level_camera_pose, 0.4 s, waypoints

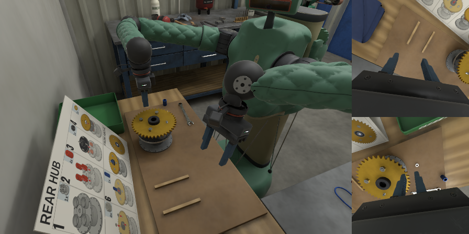R -129 468 672, -1 100 0, -25 0 97, 22. L 97 425 365, -25 95 -19, -60 0 80, 60. Camera 616, -1 63 77, 100 1 0
R468617418499600500475500597022 L524606341475595481440500580060

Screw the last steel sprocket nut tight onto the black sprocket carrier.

R469624428499600500413500549022
